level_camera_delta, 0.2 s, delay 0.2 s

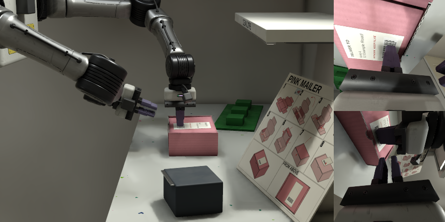R -46 372 1649, 94 34 1, 34 -94 1, 12. L 39 416 1681, 0 100 0, -100 0 -1, 0. Base. Camera 502, 0 22 98, 100 0 0

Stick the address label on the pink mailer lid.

R499500500 L500506499500500500501 B500500500
